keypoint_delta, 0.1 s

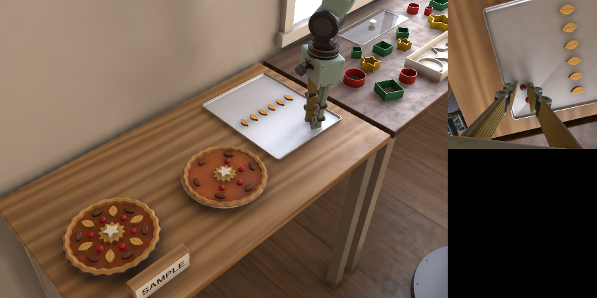R 279 969 1216, 0 100 0, -34 0 94, 29. Camera 998, 0 67 74, 100 1 0

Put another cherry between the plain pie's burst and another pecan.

R500501500495500515505500485
